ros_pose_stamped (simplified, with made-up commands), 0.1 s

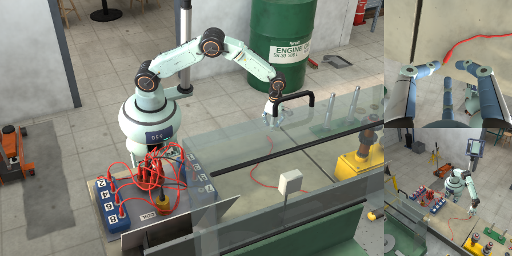R 313 507 99, 0 -1 -100, -14 -99 0, 36, tips 0 -26 146, 22 13 147, -23 13 147. Base. Camera 1617 -423 1280, -74 29 -60, 38 92 -3
pose: {position: {x: 0.3131, y: 0.5072, z: 0.0994}, orientation: {x: 0.998, y: -0.070, z: 0.003, w: 0.003}}
gripper: {position: 0.0358}
thumb: {thumb_x: 0.0000, thumb_y: -0.0261, thumb_z: 0.1464}
index: {index_x: 0.0220, index_y: 0.0129, index_z: 0.1466}
middle: {middle_x: -0.0228, middle_y: 0.0127, middle_z: 0.1468}
base: {forward: 0.0000, left: 0.0000, turn_left: 0.000}

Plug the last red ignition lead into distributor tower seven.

pose: {position: {x: 0.3131, y: 0.5049, z: 0.0834}, orientation: {x: 0.998, y: -0.066, z: 0.003, w: 0.002}}
gripper: {position: 0.0359}
index: {index_x: 0.0221, index_y: 0.0131, index_z: 0.1466}
middle: {middle_x: -0.0229, middle_y: 0.0127, middle_z: 0.1468}
